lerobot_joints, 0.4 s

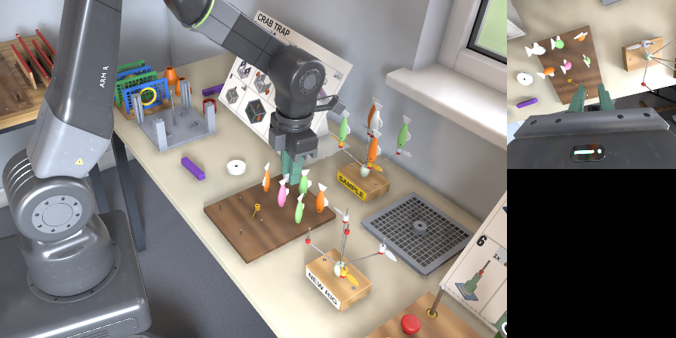R joints -11 32 97 0 50 9, 499 18 946, 0 -1 -100, 5 -100 1, 25. Torso joints 468. Base. Camera 168 -626 1548, 28 72 -64, 93 -36 1
{"j1.pos": -11.0, "j2.pos": 32.5, "j3.pos": 97.2, "j4.pos": -0.4, "j5.pos": 50.4, "j6.pos": 8.6, "grip.pos": 23, "t1.pos": 467.7, "forward.pos": 0.0, "left.pos": 0.0, "turn_left.pos": 0.0}

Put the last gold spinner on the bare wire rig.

{"j1.pos": -18.5, "j2.pos": 32.9, "j3.pos": 101.0, "j4.pos": -0.2, "j5.pos": 46.0, "j6.pos": -0.8, "grip.pos": 23, "t1.pos": 467.7, "forward.pos": 0.0, "left.pos": -0.1, "turn_left.pos": 0.0}
